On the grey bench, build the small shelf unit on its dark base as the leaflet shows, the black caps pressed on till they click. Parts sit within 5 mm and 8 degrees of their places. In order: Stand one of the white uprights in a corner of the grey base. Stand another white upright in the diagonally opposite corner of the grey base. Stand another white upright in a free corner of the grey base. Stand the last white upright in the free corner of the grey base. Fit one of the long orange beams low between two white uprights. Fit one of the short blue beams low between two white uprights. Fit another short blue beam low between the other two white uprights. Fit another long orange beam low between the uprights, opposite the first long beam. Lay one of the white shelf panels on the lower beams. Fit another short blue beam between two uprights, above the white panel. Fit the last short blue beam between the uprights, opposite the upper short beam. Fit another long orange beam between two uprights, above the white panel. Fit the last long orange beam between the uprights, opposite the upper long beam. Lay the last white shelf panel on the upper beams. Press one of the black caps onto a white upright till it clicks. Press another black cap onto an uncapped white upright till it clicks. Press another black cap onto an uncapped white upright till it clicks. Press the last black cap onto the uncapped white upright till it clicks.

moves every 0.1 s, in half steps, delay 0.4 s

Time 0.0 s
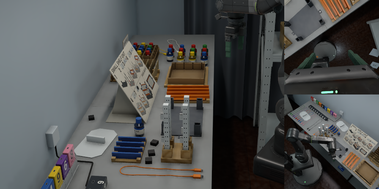C525 R598661695500600500560500580110e634580613

hold
R500494500
R500484500e500484500
R501470498e500468500
R500458497e501458498
R500448497e501458498
R501448498e501458498
R501456498e500458500
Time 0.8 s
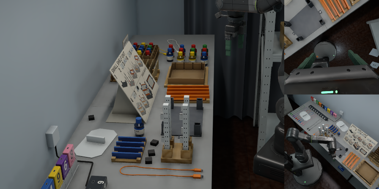C525 R598659695500600500560500580110e634579613

R500458500e500458500
R500460500e500458500
R501460498e500458500
R500458497e500458500
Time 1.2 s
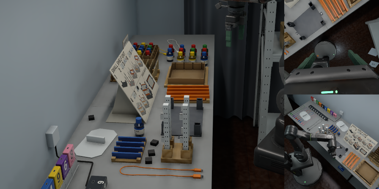C525 R598648695500600500560500580110e634569613

R500458497e500458500
R501462498e500458500
R501472498e498460503
hold
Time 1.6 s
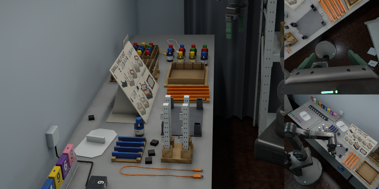C525 R598639695500600500560500580110e634560613

hold
hold
hold
hold
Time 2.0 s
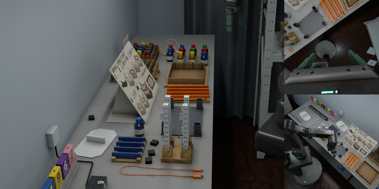C525 R598632695500600500560500580110e634551613

R494492491500506500460
R485488480500512500460
R468500455500518500460
R450516433500524500460
R440528418500530500460
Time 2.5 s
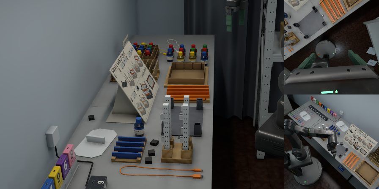C525 R598633695500600500560500580110e634551613

R436532413500532500500
R436534413500532500500
R434534414499532502500
R434536414499532502500
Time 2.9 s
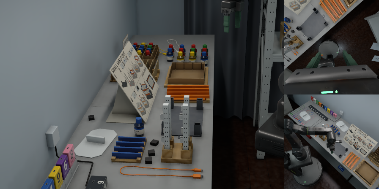C525 R591633687500600500570500571070e636550609

R435536412499532502500
R435534412499532502500
R434534414499532502500
R434534414499532502500
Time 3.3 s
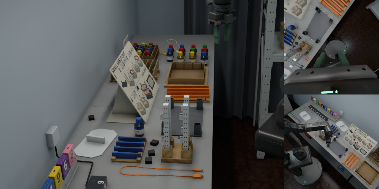C525 R577640668501600500585499552044e638550605

R436536413499532502500
R436536413499532502500
R434534414499532502500
R433534415499532502500
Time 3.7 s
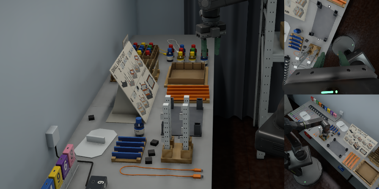C525 R563648649500600500595500530044e635550606

R436534418500530500500
R448534431500526500500
R461532451499520502500
R481530474499512502500
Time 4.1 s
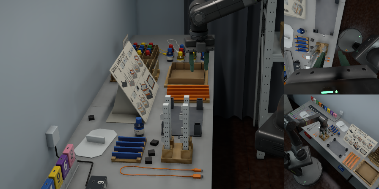C525 R549656631500600501600500506044e625551605

R496528492499506502500
R502518501
hold
R502500501
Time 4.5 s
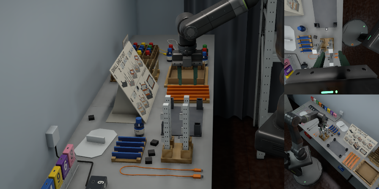C525 R538663616500600501599500487044e614553602

hold
hold
hold
hold
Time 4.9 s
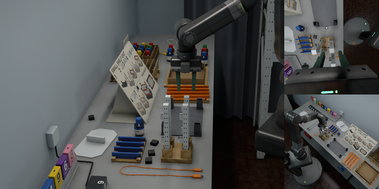C525 R537667615500600501599500484044e611554602

R503498502
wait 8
R503512500
R501528498
R501544498
R503550500498502499500
R503546500
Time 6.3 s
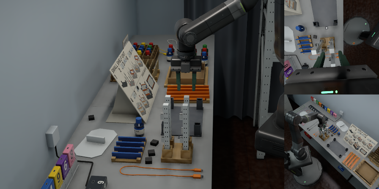C525 R537667615500600501599500484044e611554602

R500534500499500502460
R503520500499500502460
R503508500500500500460
hold
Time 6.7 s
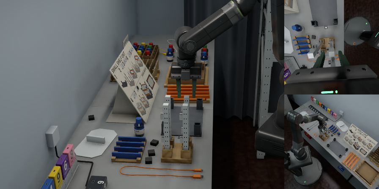C525 R537676614500600500599500484044e605556602

R502498501500500500473
hold
hold
hold
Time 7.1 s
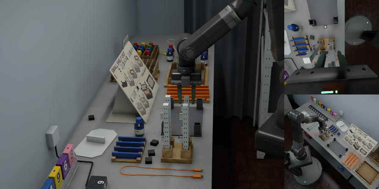C525 R537681614500600500599500483027e601557602

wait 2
R502478501
R502452501
R503422500
R504404501
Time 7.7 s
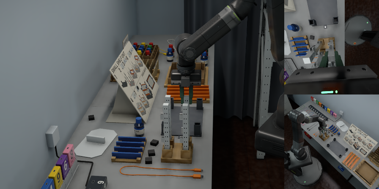C525 R537681614500600500599500483019e601557602

R506418509
R513446524
R526468557
R540476589
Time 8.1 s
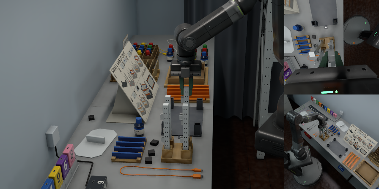C525 R537672614500600500599499483019e608555602

R551488607
R553500609
R541524583
R526546553
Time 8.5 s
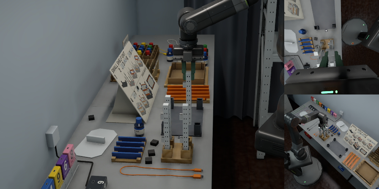C525 R541658623500600499599500483019e617552604

R513554526
R504548508
R503528500
hold
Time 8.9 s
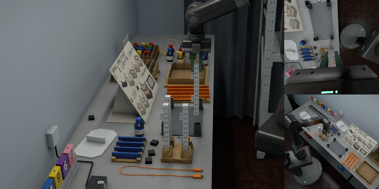C525 R550661643500600499599500483019e621552608

hold
hold
R500498500
hold
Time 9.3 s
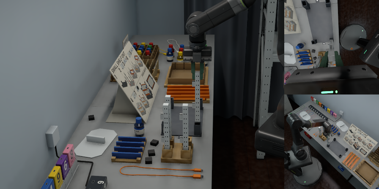C525 R551669645500600500599500484019e615553611

hold
hold
hold
R502504497
R503512492502498501500
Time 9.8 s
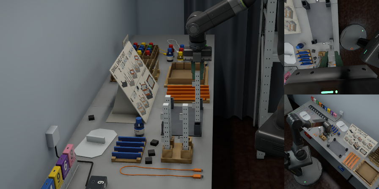C525 R551669645500600500599500483019e615553611

R502518494
R501520498
R502528501
R502530501
R503520500
hold
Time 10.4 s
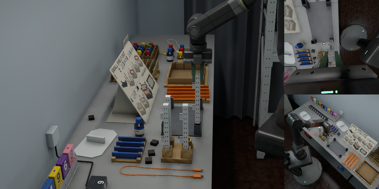C525 R551672644500600500599500484019e614553611

hold
hold
R500514500
R500530500
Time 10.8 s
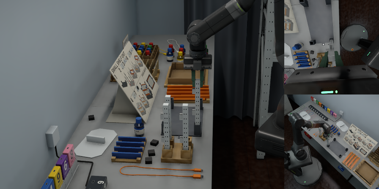C525 R551677644500600500599500484019e610555612

R502534501
R503528500500500500518
R503514500
hold
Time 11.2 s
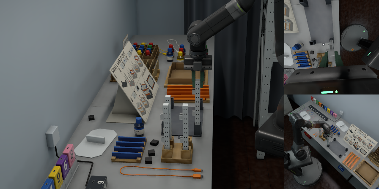C525 R551679644500600500599500484019e609555612

hold
R503496500
R503482500
R501464498
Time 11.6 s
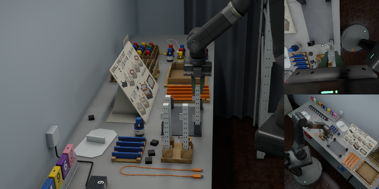C525 R551685644500600500599500484021e604557613

R501450498
R499446494500500500506
R492458473
R482472446
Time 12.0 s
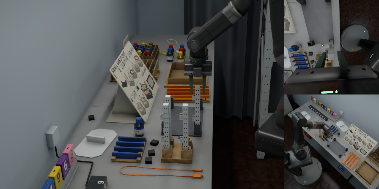C525 R551683644500600500599500484037e606556613

R471480416
R464482399
R463482390
R462482387
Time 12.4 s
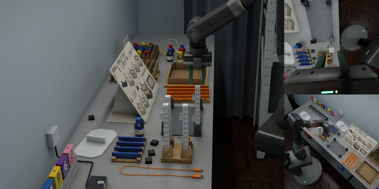C525 R551673642500600500599500484039e613554610

R463482390
R465484397
R473492420
R481502447
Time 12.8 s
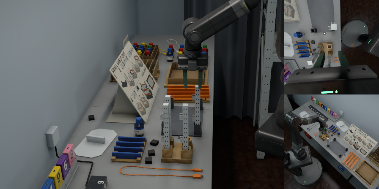C525 R543669621500600501599500484043e614553604

R492516477
R499526494
R502518501
R502506501
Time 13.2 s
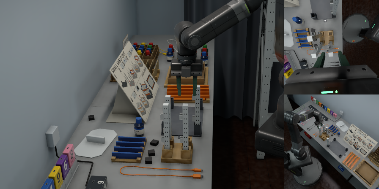C525 R536666600500600501599500484043e612554598

hold
hold
hold
hold
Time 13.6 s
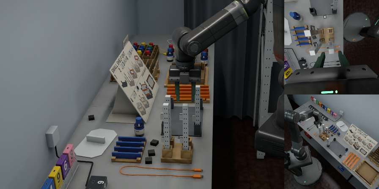C525 R534670596500600501599500484043e608555596

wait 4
R502508501
R502520501
R502534501
R500540503
R500536503499502502500
R502526501499502502460
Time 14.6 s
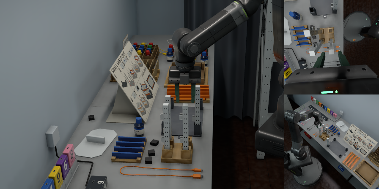C525 R534671596500600500599500484043e608555596

R503514502500500500460
R502506501500500500460
hold
R503498500500500500471
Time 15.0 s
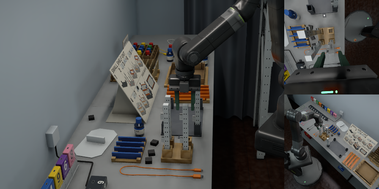C525 R534678597500600500599500484043e602557595

hold
hold
hold
hold
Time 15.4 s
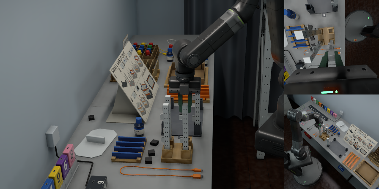C525 R534681597500600500599500483019e601558595

R502478501
R502454501
R503424502
R503404502500498500500
R503404502500484500500
R502414504500470500500
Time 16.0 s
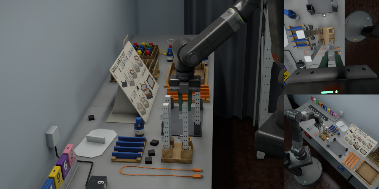C525 R534678596500600500599500484019e602557595

R500418514500454500500
R499420529500444500500
R499432546499436502500
R499448560500434500500
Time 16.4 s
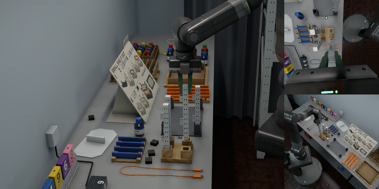C525 R534659597500600500600500492019e613554598

R497466574500434500500
R494484581500434500500
R494498589502436501500
R496506593502440501500
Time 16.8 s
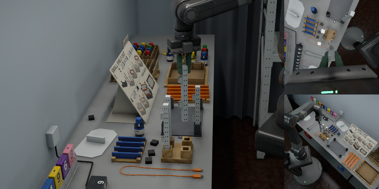C525 R534644602500600500596500528019e620552600

R497510594501442498500
R494510594501440498500
R494510594502440501500
R496510593502440501500
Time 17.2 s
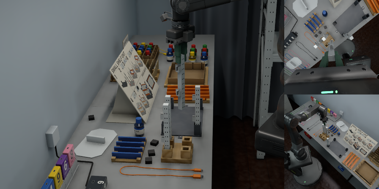C525 R532640622499600500567501574019e619552604

R496510593502440501500
R496512593500442500500
R496512593500442500500
R494510594502440501500
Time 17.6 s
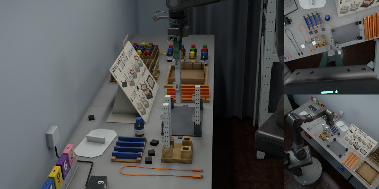C525 R531643643500600500529500596019e613554609

R496510593502440501500
R497510591502440501500
R496510593503440500500
R496510593503442500500
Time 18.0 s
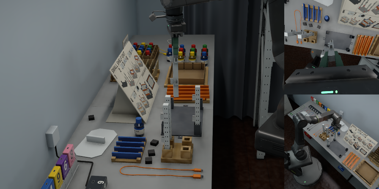C525 R530646663500600499485501599019e605557616

R495514590500440500500
R497518586500438500500
R497526581500438500500
R497536574502438501500
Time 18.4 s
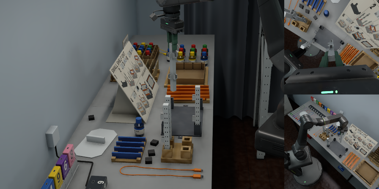C525 R528648681500600500448500585019e598561626

R497552557502440501500
R499562539502446501500
R500556517500464500500
R502542504500482500500
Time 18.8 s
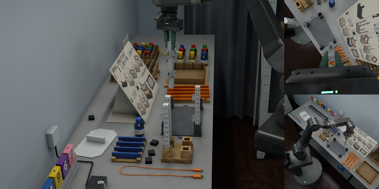C525 R527654702500600499413500549019e590568638

R502522497
hold
hold
hold
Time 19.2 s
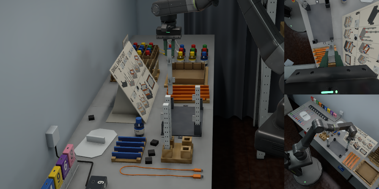C525 R526666710500600500402500518019e585575645

R501498498
hold
hold
R501498496
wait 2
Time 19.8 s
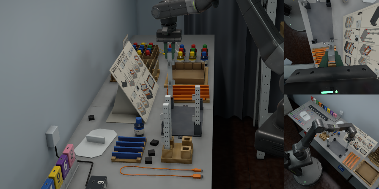C525 R527669710500600500401500516019e585575646

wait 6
R502504501
R502512501
R500518500
R501520498
R501526498
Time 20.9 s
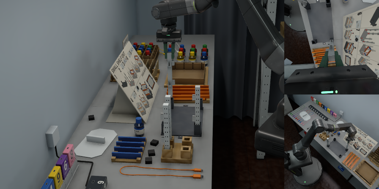C525 R526669709500600500401500516019e585575645

R501530498
R501520498
hold
hold
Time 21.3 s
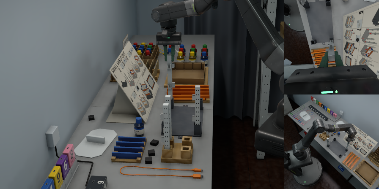C525 R526673710500600500401500516019e583577646

hold
R501498498
R501508498
R501522498
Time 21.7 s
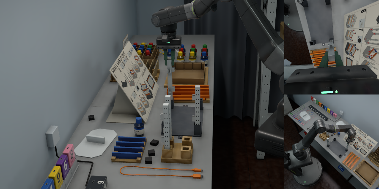C525 R526677710500600500401500516019e582578647

R501530498
R501530498
R501522498500500500518
hold
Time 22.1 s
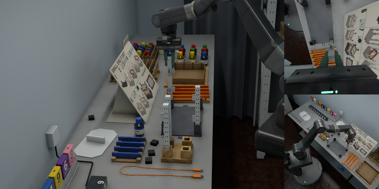C525 R526678710500600500401500516019e582578647

hold
hold
hold
hold
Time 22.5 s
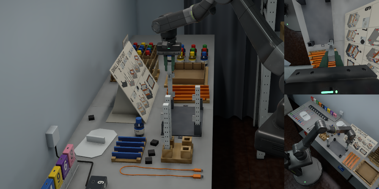C525 R526684709500600500401500516019e580580649

R503488500
R503468500
R502448497
R502434494
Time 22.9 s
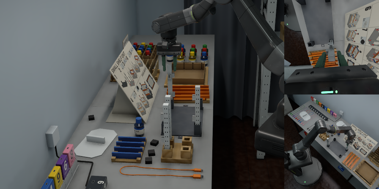C525 R526684709500600500401500516037e580580649

R499438477500510500506
R499452450500524500500
R496472423500536500500
R494486405500546500500
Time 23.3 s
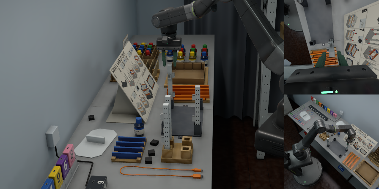C525 R526677709500600500401500516037e582578647

R494494398500550500500
R495494396500550500500
R495494396498550499500
R495494396498550499500
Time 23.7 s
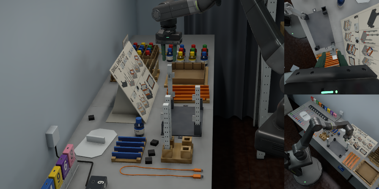C525 R525668697500600500407500536042e586572640

R495494396500550500500
R494494398499550502500
R494494398499552502500
R495494396500552500500
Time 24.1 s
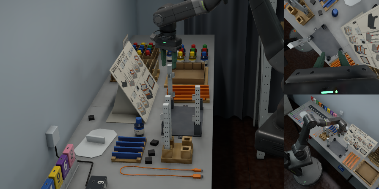C525 R524667675500600500427500568043e590566628

R495494396500550500500
R496494399499550502500
R496496399497550500500
R496494399497550500500
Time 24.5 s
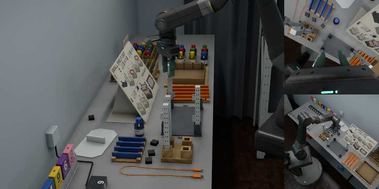C525 R522666655500600500453500588043e594561617

R498498410500544500500
R499502433500534500500
R499512460497522500500
R502524484497510500500
